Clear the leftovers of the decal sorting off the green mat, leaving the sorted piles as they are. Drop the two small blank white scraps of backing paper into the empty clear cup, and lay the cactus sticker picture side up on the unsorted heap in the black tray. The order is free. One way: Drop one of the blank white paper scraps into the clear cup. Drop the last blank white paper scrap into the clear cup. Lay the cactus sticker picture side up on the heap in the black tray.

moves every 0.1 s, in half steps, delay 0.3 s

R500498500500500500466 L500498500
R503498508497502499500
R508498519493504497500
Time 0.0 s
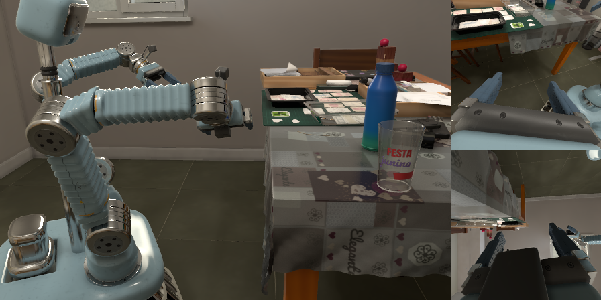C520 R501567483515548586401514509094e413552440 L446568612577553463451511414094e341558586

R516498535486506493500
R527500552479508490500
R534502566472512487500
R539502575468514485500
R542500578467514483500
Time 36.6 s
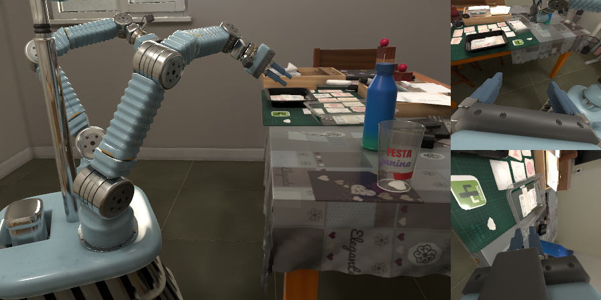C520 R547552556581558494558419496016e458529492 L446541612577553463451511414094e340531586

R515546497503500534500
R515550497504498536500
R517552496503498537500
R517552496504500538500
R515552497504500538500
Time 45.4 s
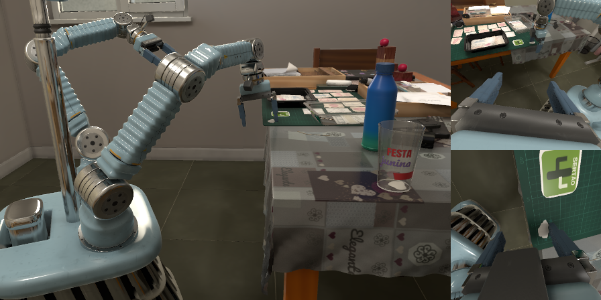C520 R525586558515599499599485493094e470537493 L446541612577553463451511414094e340531586

R484502501
R481500500
R484502498
R487502499
R487502499
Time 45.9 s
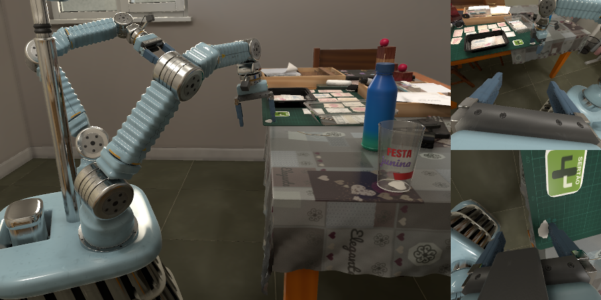C520 R523586558516599499599484494094e469536493 L446541612577553463451511414094e340531586

R487502499
R486502500
R490502499
hold
hold
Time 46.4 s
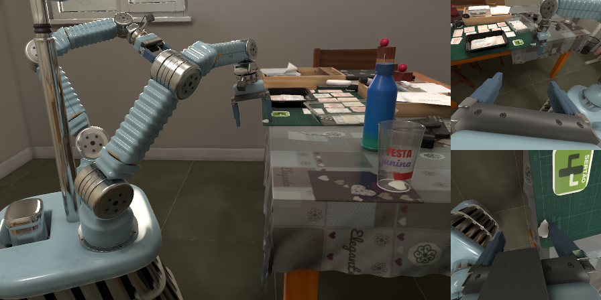C520 R520586558515599499599485494094e468535492 L446541612577553463451511414094e340531586

R496492498
R496484498501500502500
R499482498500500493500
R503488498499500484500
R505494497497500473500
R506496498497500466500
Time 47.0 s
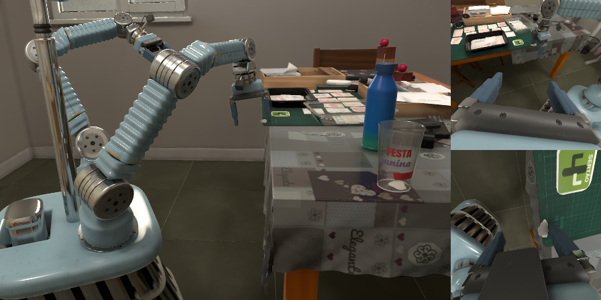C520 R519585558515599499599485494094e467535491 L446541612577553463451511414094e340531586

R508496497496500462500
R508498497498500461500
R508498497498500461500
R507496496498500461460
R508496497495500460460
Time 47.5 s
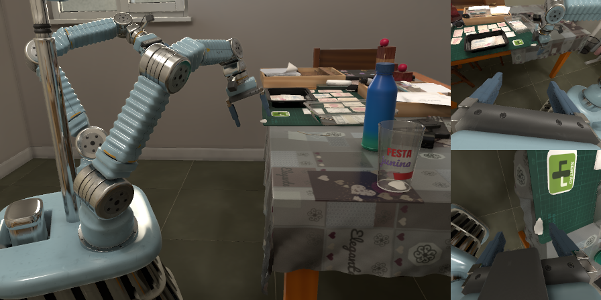C520 R521584558540591497591459494094e460529488 L446541612577553463451511414094e340531586

R508496497497500459460
R506498498498500461460e488494500
R505498497496500462460
R507496496496500462468
R506496498495500460500
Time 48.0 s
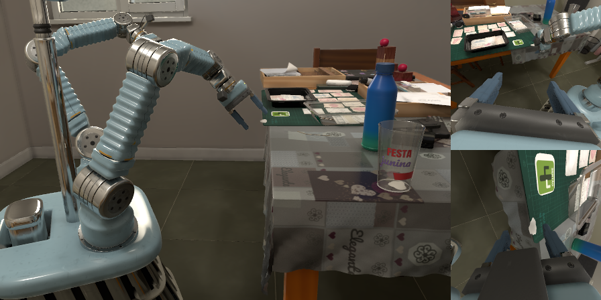C520 R523584558569572495572430495055e454526487 L446541612577553463451511414094e341531586

R508496497498500461500
R506496498498500461500
R507496496498500461500
R505496497495500460500
R507498496496500462500
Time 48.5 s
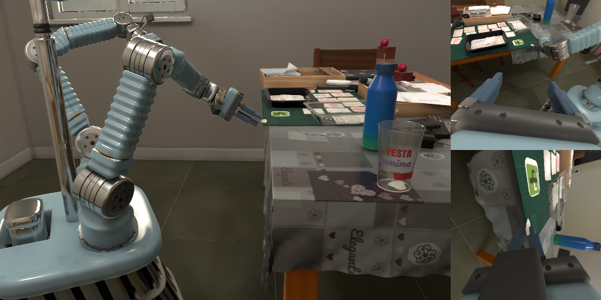C520 R525584557589545494544410497016e452526491 L446541612577553463451511414094e340531586

R506496498497500466500
R503496498498500475500
R502496499499500484500
R499496498499500491500
hold
